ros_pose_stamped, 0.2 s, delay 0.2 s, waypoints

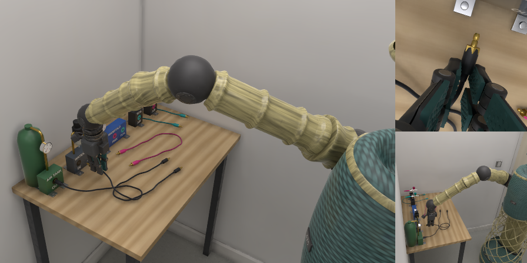R 869 -375 914, -3 -9 -100, -37 -92 10, 12. Base. Camera 479 685 1856, 4 -82 -57, -99 -11 9
pose: {position: {x: 0.8694, y: -0.3753, z: 0.9141}, orientation: {x: 0.980, y: -0.191, z: -0.007, w: 0.048}}
gripper: {position: 0.0122}
base: {forward: 0.0000, left: 0.0000, turn_left: 0.000}

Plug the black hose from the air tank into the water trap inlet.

pose: {position: {x: 0.8864, y: -0.3835, z: 0.9041}, orientation: {x: 0.981, y: -0.188, z: -0.003, w: 0.049}}
gripper: {position: 0.0000}
base: {forward: 0.0000, left: 0.0000, turn_left: 0.001}
